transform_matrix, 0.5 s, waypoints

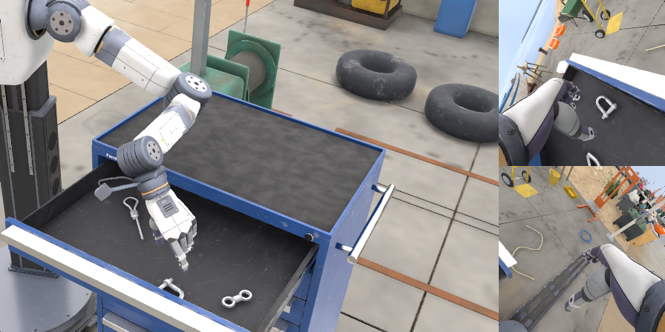R 449 38 1198, 0 0 -100, 100 0 0, 96, tips 15 -12 123, 21 106 124, 4 106 125, -13 107 122, -28 104 102. L 486 580 954, -13 12 -98, -70 -71 0, 55, tips 15 1 124, 16 -95 125, 6 -43 74, -10 -40 66, -22 -39 60. Base. Camera 1444 744 1835, -84 -2 -55, -10 99 12
right matrix: 0.000 1.000 0.001 0.449 1.000 0.000 0.000 0.038 0.000 0.001 -1.000 1.198; gripper: 0.096; thumb: 0.015 -0.012 0.123; index: 0.021 0.106 0.124; middle: 0.004 0.106 0.125; ring: -0.013 0.107 0.122; little: -0.028 0.104 0.102
left matrix: 0.701 -0.702 -0.126 0.486 -0.691 -0.712 0.122 0.580 -0.175 0.002 -0.985 0.954; gripper: 0.055; thumb: 0.015 0.001 0.124; index: 0.016 -0.095 0.125; middle: 0.006 -0.043 0.074; ring: -0.010 -0.040 0.066; little: -0.022 -0.039 0.060
base: 0.000 0.000 0.000

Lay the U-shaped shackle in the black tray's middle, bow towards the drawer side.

right matrix: 0.000 1.000 0.000 0.449 1.000 0.000 0.000 0.038 0.000 0.000 -1.000 1.198
left matrix: 0.838 -0.505 -0.208 0.510 -0.490 -0.863 0.121 0.585 -0.241 0.000 -0.971 0.923; ring: -0.010 -0.041 0.066; little: -0.021 -0.039 0.060
